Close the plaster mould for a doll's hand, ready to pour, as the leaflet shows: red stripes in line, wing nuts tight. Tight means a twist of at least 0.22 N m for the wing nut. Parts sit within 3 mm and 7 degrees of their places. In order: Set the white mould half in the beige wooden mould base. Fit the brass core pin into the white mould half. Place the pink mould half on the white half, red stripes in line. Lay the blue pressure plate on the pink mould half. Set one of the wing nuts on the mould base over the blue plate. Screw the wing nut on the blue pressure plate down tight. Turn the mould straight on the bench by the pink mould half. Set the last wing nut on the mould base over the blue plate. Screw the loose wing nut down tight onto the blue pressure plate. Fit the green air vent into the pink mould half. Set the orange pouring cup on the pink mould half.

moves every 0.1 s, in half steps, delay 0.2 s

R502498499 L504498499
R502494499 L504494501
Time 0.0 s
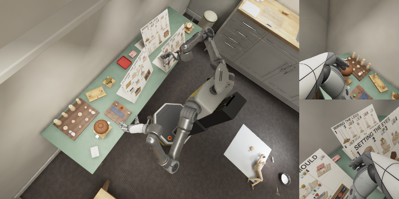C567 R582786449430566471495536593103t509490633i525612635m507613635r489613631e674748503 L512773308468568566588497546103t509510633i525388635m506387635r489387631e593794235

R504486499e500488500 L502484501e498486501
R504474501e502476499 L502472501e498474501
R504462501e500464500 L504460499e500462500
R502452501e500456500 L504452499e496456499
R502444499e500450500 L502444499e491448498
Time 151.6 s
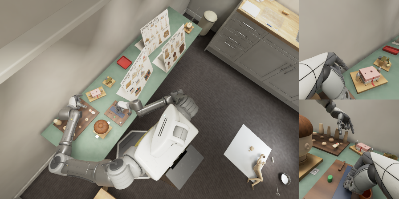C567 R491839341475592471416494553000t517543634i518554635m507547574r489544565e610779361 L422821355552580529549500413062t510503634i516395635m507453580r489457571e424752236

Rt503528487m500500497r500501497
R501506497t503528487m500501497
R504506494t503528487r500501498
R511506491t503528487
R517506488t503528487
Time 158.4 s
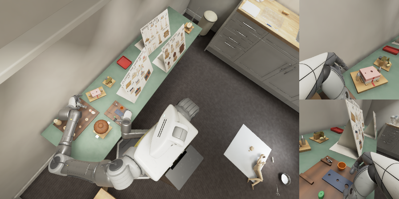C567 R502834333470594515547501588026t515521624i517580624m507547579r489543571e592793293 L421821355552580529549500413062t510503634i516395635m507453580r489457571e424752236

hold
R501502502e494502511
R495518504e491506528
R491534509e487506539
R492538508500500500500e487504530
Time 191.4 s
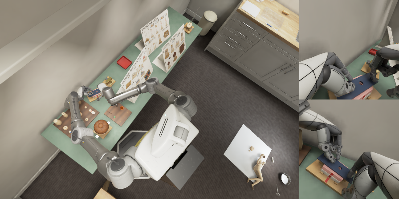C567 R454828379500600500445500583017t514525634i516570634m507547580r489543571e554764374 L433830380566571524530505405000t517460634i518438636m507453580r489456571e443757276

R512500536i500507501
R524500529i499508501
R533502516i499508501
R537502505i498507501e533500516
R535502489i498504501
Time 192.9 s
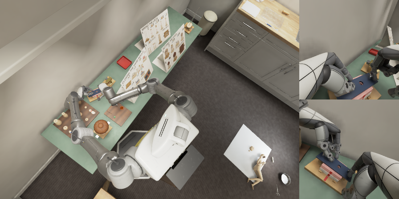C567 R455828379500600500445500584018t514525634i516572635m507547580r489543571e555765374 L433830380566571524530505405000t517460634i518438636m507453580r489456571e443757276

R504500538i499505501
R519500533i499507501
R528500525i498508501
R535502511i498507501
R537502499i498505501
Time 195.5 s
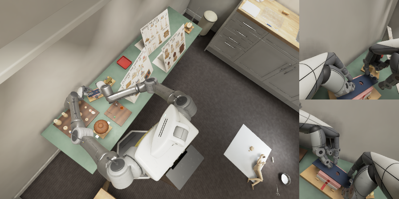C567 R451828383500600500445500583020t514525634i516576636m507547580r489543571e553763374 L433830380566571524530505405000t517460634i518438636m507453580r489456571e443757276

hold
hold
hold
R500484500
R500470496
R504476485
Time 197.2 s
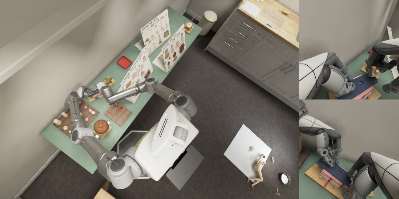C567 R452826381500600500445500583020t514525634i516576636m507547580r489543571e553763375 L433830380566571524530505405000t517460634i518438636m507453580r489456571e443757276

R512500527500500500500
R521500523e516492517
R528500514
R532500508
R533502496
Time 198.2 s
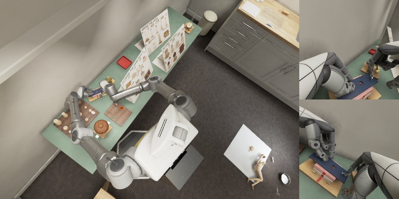C567 R458827385499600499443500582025t514525634i519587637m507547580r489543571e561763378 L433830380566571524530505405000t517460634i518438636m507453580r489456571e443757276

R504502489i499473496 L502516490
R511500506i502470496
R512500508i503470495 Lt499507501
Ri503471494
R508500499i503473494 L497516488t499505501
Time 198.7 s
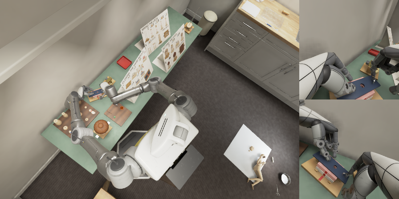C567 R459827382499600499444500583025t514525634i515586636m507547580r489543571e561764377 L434830381567571524530504405002t516464635i518438636m507453580r489456571e443757276

Ri503474494 Lt499504501
L494514487t500502501
R505498496i502477494 Lt500501500
R502484495e494492507 Lt500499500
R497474493i502480494
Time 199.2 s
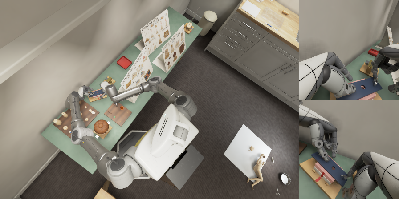C567 R459828383500600499444501583019t514525634i516575635m507547580r489543571e561764377 L435830381567570524530504405004t516466636i518438636m507453580r489456571e443757275

R483478492502502499500 Lt501497500
R471490493i499507502 Lt501497499
R473500494501502497500i498518505
Ri498518505 L492516492t501497499
R497500499i499511502 Lt501496499
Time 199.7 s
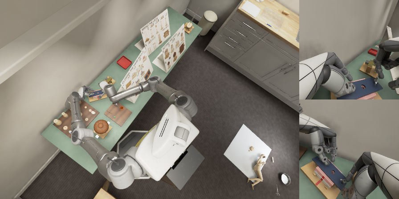C567 R457824381500600500445500583010t514525634i519557630m507547580r489543571e558763377 L435830380566571524530504405002t516464635i518438636m507453580r489456571e443757275

Lt501495499
L492516492t501495499
Lt501495499
Lt501494499
R496502500
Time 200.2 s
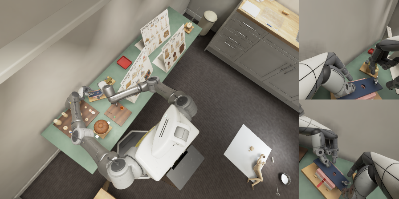C567 R456824381501600500445500584019t514525634i517575635m507547580r489543571e556763377 L435830380567571524530504405002t516463635i518438636m507453580r489456571e444757276

Lt501493499
hold
Lt501493499
Lt502492498
R498506505500498500500
R498516510
R501522513501498502500
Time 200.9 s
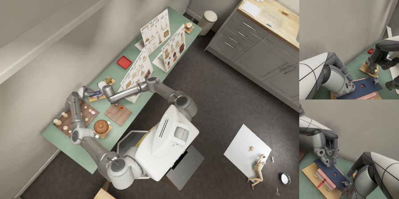C567 R455824381501600500445500584019t514525634i517575635m507547580r489543571e556763376 L435830380567571524530504405001t516462635i518438636m507453580r489456571e444757276

R506522513
R515516513 Lt502492498
R523508512
R529504502e527500512
R530502493
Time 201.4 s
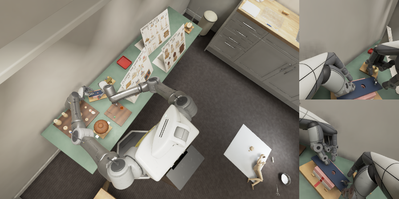C567 R457828384500600501444499583019t514525634i517575635m507547580r489543571e558764376 L435830380567571524530504405000t517461635i518438636m507453580r489456571e444757276

R524502481
R514502472i500499500
R501502467
R486502464i501493500 Lt502492497
Ri502488499
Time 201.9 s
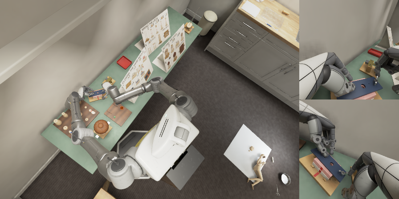C567 R463828383499600501444499583021t514525634i516580636m507547580r489543571e564765378 L435830380567571524530504405000t517461635i518438636m507453580r489456571e444757276

R493500490i503483499
R499498503i503482498
Ri504482498
Ri503483497 Lt501493499
R497500497i502494499 Lt501494499
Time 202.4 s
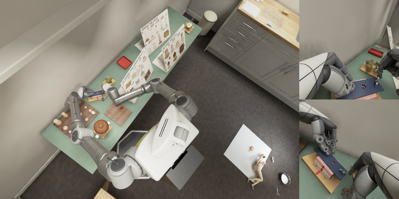C567 R463828380500600501445499584023t514525634i515582636m507547580r489543571e564766377 L434831380566571524530504405000t517460634i518438636m507453580r489456571e443757276

Ri499505501
Ri499509502 L497516497
Lt501496499
R501500502i499504500
L498516496
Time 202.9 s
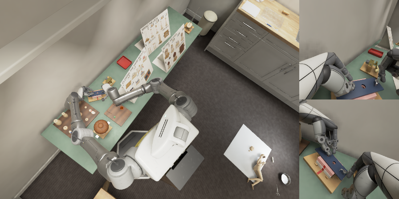C567 R463828379500600501444499583017t514525634i517572635m507547580r489543571e564766377 L434831379566571524530504405000t517459634i518438636m507453580r489456571e444757276

Ri499502500 Lt501496500
Lt501497500
hold
R501500502i499502500
R499488503 Lt501498500
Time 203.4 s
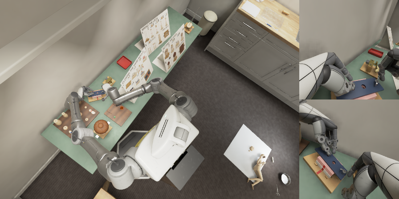C567 R463828379500600501444499583019t514525634i516575635m507547580r489543571e564766377 L434830379566571524530504405000t517459634i518438636m507453580r489456571e444757276

R495478502i500502500e494488511
R477478502 Lt500499499
R459488501i500500501 L498516496
R454496501497500499500i500499500
R465498500 Lt500499500
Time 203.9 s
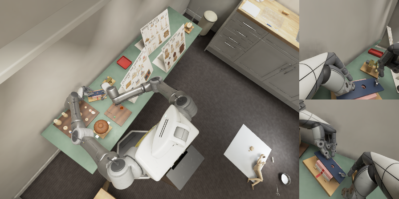C567 R461824379500600501444499583020t514525634i516577635m507547580r489543571e562764378 L434830380566571524530504405000t517459634i518438636m507453580r489456571e443757276

R483500501
hold
hold
hold
R502512504502502499500
R504520505 Lt500499500
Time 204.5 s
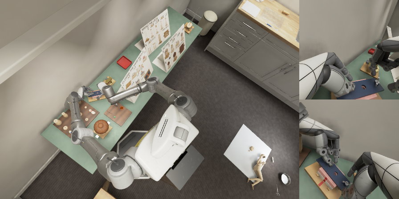C567 R455824379500600499444500583019t514525634i516576635m507547580r489543571e556763376 L434830380566571524530504405000t517460634i518438636m507453580r489456571e443757276

R508524508
R514520511
R523512512
R529506507
R531502495e528500509
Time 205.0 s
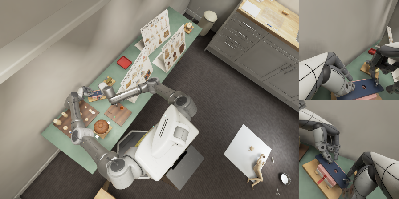C567 R456828381500600500445500583019t514525634i516576635m507547580r489543571e557764375 L434830380566571524530504405000t517460634i518438636m507453580r489456571e443757276

R528500483e522502506
R520502476
R512504468i499490499 Lt500500501
R501504467i499483498
R491504469i500476498 L499514492t500499500
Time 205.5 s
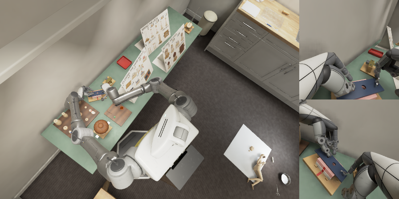C567 R462828379500600501445499583026t514525634i517589636m507547580r489543571e563765377 L434830380567571524530504405000t517461634i518438636m507453580r489456571e444757276

R497502484i502470497
R507500497i505466497 L501514493
R512500501i505463495
Ri504462494
Ri504463492 L497514493t501497499
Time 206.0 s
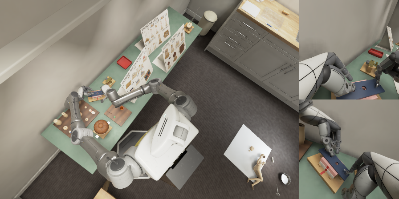C567 R462828376500600501445499584028t514525634i514592636m507547580r489543571e562767375 L434830380567571524529504405000t516462635i518438636m507453580r489456571e443757275

Ri504465491 Lt501495499
Ri504466490
Ri504470490 Lt502492499
Lt502491498
R505490491
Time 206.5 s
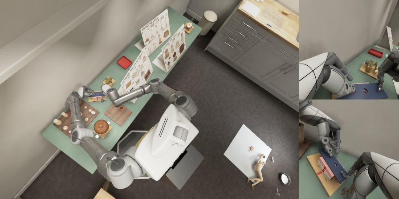C567 R463828377500600501445499583020t514525634i516577636m507547580r489543571e563766376 L434830380567571524530504405003t516465635i518438636m507453580r489456571e443757275

R502482490 L494514492t502490497
R488478492 L494512492t502488497
R475486493i502480492e475490502 Lt502488497
R470492500i497512505e470488500 L494512496t502488497
R475498502i496524508 L495514498t502488497
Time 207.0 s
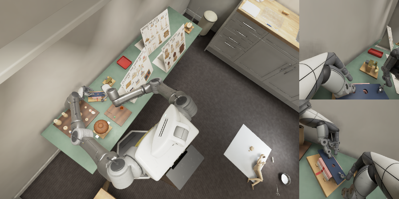C567 R463825376500600500445500583008t514525634i520553628m507547580r489543571e562766376 L434830379567571523530504405002t516464635i518438636m507453580r489456571e443757275

R486498502498500501500i497523507 L495516498
Lt503487496
Ri499505501 Lt503486496
hold
Lt503486496
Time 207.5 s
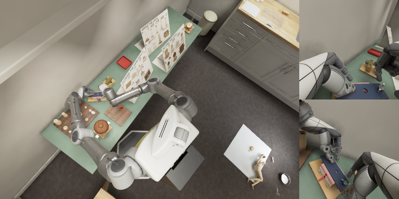C567 R458824376500600500445500583018t514525634i517574635m507547580r489543571e558764376 L434830379567571523530504405002t516463635i518438636m507453580r489456571e444757276

R498502501 Lt503485496
R498504501 Lt503485495
Lt503484495
R498502501
Lt503483495
hold
R498502501
R498506505 Lt504482494
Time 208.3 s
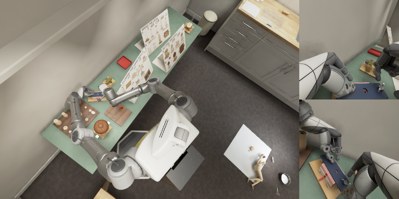C567 R458824376500600500445500583019t514525634i516575635m507547580r489543571e558764376 L434830379567571523529503405001t516463635i518438636m507453580r489456571e444757276

R497516512502498499500
R501522517 Lt504481494
R508522514
R520518511
R526508504 Lt504480494
R529504496 Lt504480493
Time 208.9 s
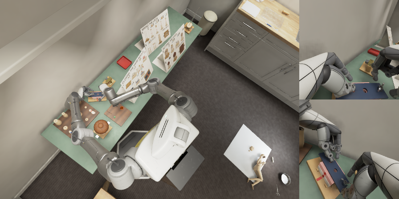C567 R458828378500600501444500583019t514525634i516575635m507547580r489543571e558765375 L434830379567571523529503404001t516463635i518438636m507453580r489456571e443757276

R527502486
R516502477 Lt504480493
R507502471e500504496
R494504467 Lt504479493
R481504467i502489499
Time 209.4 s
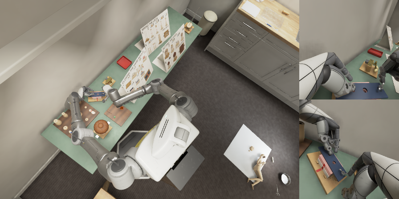C567 R465828376500600501444499583022t514525634i515580636m507547580r489543571e565767376 L434830379567571523529503404001t516462635i518438636m507453580r489456571e443757276

R482502475i503483499
R499500494i504478498 Lt504478492
R511500504497498499500i504475497 L495514498
Ri504473496 L495512498t505477492
Ri503471495
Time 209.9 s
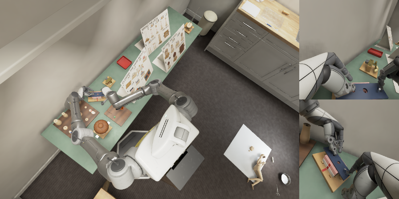C567 R463828372500600501445499583027t514525634i514590636m507547580r489543571e563768374 L434830379567571523529503404001t516463635i518438636m507453580r489456571e443757276

Ri503470495 Lt505477491
Ri503468494
Ri503467493
Ri502465492
R505500491i502464491 Lt505476491
R505492491i503463490
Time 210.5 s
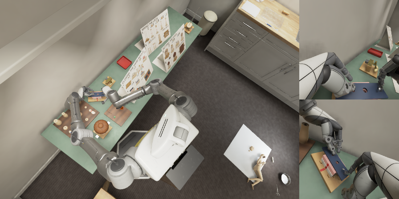C567 R464828373500600501444499583025t514525634i517586636m507547580r489543571e563767375 L434830379567571523529503404000t516462635i518438636m507453580r489456571e443757274

R505480491i505462490
R493476499
R476480504i504467489
R466488513i498507502 Lt503486494
R473496512i496524508 L503512501t502488495i499503499
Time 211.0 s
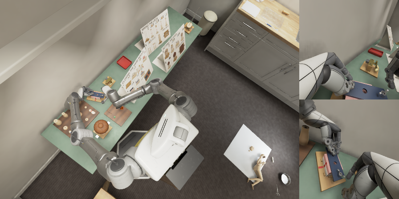C567 R463825373500600500444500583009t514525634i519554630m507547580r489543571e563767376 L433831379566571523530504405000t518453632i518436636m507453580r489456571e443757275

R485500506i496525508 L503516501t502489496
Ri498516504e491494504 Lt502491497i499504499
Lt502492497
L503518501t501493498i499505499
Lt501495498i499505498
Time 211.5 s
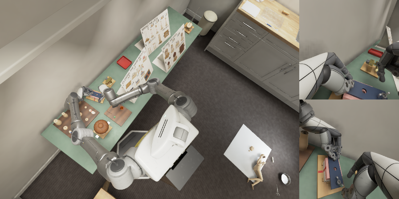C567 R458824374501600500444500583018t514525634i516573635m507547580r489543571e558765375 L433831379566571524529505404000t518453632i518436636m507453580r489456571e444757276

L504518498t501496498
Lt501497499i499505498
Lt501498500
Lt500498500i499506498
Lt500499500
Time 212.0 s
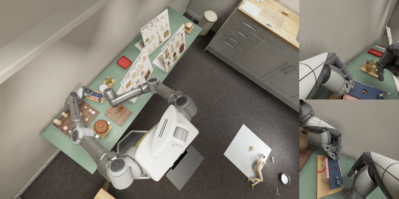C567 R458824375500600500444500583019t514525634i516575635m507547580r489543571e558765376 L433831379566571524529506404000t518455632i517437636m507453580r489456571e444757276

Lt500500501
R500498500 Lt500501501
Lt500502501i500507498
R501500502 Lt500503501
Lt499504502
Lt499504502
R499504503 Lt499505502i500507498
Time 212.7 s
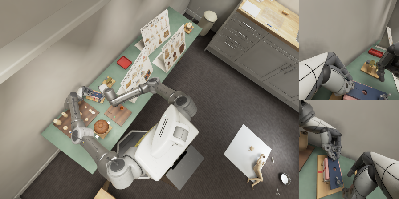C567 R458824375500600500444500583019t514525634i516575635m507547580r489543571e558765376 L433831380566571524529505404000t518456633i517437636m507453580r489456571e444757277

R499516507498502501500 Lt499506502
R501524513 Lt499507502
R510524513 Lt499508502i500507498
R517516508 L506518493
R527508501 L506518493t498509502
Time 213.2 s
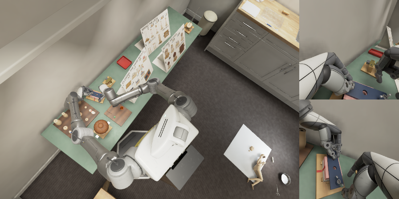C567 R458827376500600499445501584019t514525634i516575635m507547580r489543571e558765375 L433831380566571524529505405000t517456634i517438636m507453580r489456571e444757277

R530502493 Lt498510502i500507497
R528500483 L506518493
R517500475 Lt498511503
R506502469e499504494 Lt498511503
R495502469 Lt498511503
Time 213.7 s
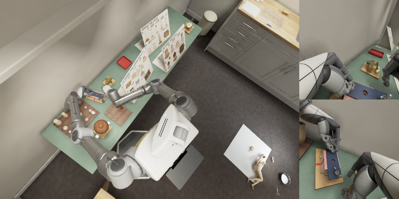C567 R465828375500600499445500583019t514525634i516575635m507547580r489543571e564767375 L433831380566571524529505405000t517458633i517438635m507453580r489456571e444757276

R482500475 Lt498512503
R485498485
R501498502
R511496510 Lt498513503i500506498
hold
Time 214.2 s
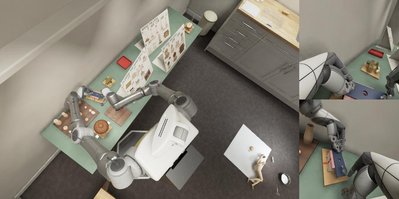C567 R463829369500600500445500584020t514525634i516576635m507547580r489543571e562768373 L433830380566571524529505405000t517458634i517439635m507453580r489456571e444757277

hold
hold
R500488500 Lt498514503
R498478501
R481476502
R464484503 Lt497515504
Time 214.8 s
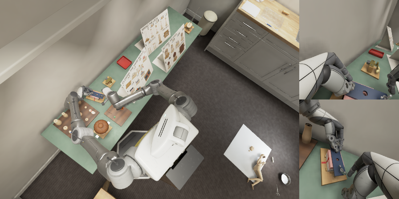C567 R464827370500600499445501583019t514525634i516576635m507547580r489543571e564768374 L433830380566571524530505405000t517458634i517439635m507453580r489456571e444757277

R460492504500498500500 Li499506499
R469496503e469488499 Lt497515503
R484500503 Lt497516503
Lt497516502i499504498
Lt497517502
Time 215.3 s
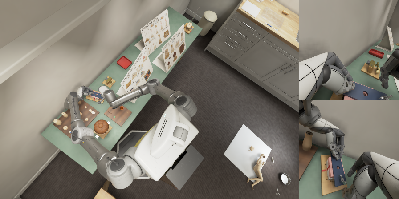C567 R457824371500600499444501583019t514525634i516576635m507547580r489543571e557766374 L433830380566571524530505405000t517458635i517440636m507453580r489456571e444756277

hold
hold
R502508499502500499500 Lt497517503i499503499
R506518499
R513522499 Lt497518504i499502499
